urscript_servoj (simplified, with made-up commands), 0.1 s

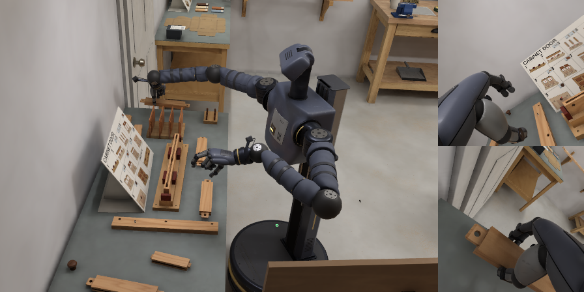R joints 78 66 -83 50 52 -88 98, 487 -728 93, 0 0 -100, -37 -93 0, 42, tips 16 17 124, 23 74 125, 5 74 125, -11 42 56, -22 42 51. L joints 85 68 -81 141 28 -55 72, 499 148 270, 54 -22 -82, -76 30 -58, 66, tips 15 -6 125, 24 -87 126, 7 -87 126, -10 -40 66, -22 -39 59. Torso joints 631. Base. Camera 929 1376 1268, -30 -77 -56, -94 34 5
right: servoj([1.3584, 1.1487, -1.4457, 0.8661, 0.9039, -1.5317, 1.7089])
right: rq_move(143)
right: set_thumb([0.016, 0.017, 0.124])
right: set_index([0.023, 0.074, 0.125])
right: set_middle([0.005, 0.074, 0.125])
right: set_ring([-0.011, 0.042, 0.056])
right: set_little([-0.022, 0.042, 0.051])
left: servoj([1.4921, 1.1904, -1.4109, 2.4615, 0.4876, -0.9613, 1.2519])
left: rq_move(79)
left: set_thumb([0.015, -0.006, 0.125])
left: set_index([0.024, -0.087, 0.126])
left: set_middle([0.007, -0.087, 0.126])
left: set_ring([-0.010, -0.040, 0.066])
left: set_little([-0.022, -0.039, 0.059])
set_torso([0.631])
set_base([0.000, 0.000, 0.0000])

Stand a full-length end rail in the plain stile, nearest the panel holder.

right: servoj([1.3667, 1.1488, -1.4429, 0.8666, 0.9004, -1.5435, 1.7019])
right: rq_move(183)
right: set_thumb([0.020, 0.061, 0.108])
right: set_index([0.021, 0.051, 0.118])
right: set_middle([0.005, 0.051, 0.117])
right: set_ring([-0.011, 0.043, 0.056])
left: servoj([1.4918, 1.1922, -1.4109, 2.4621, 0.4874, -0.9600, 1.2517])
left: rq_move(80)
left: set_middle([0.007, -0.088, 0.126])
left: set_ring([-0.010, -0.041, 0.066])
left: set_little([-0.021, -0.039, 0.058])
set_base([0.000, 0.000, 0.0001])
